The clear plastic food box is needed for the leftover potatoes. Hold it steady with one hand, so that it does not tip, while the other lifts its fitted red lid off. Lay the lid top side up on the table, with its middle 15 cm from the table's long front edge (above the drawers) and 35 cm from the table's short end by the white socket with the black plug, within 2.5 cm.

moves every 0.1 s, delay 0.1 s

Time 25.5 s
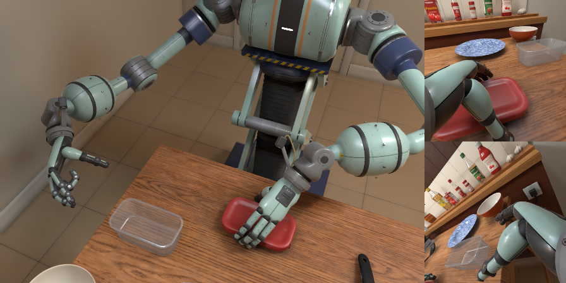C545 R427672388584534457452507412096t515487623i524606624m507607626r490540566e442671500 L522689375449585511539512591096t515520618i521386620m504386621r488385617e638646412

L503491501
L506483501
L510472500e502483498
L514464501
L519461503
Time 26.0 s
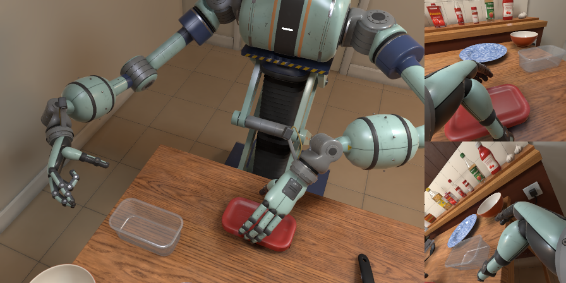C545 R427672388584534457452507412096t515487623i524606624m507607626r490540566e442671500 L526677374449585511539512591096t515520618i521386620m504386621r488385617e642639412

L522464504
L520470504
L515477503
L509484503
L506491502
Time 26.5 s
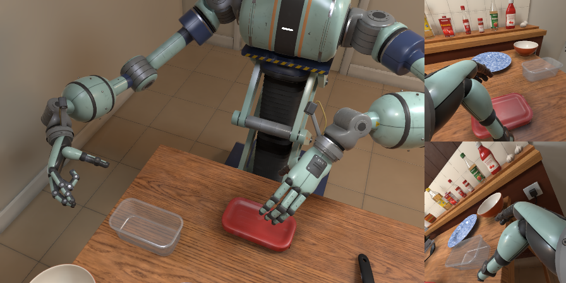C545 R427672388584534457452507412096t515487623i524606624m507607626r490540566e442671500 L534663375449585511539512591096t515520618i521386620m504386621r488385617e650633415

hold
hold
hold
hold
hold
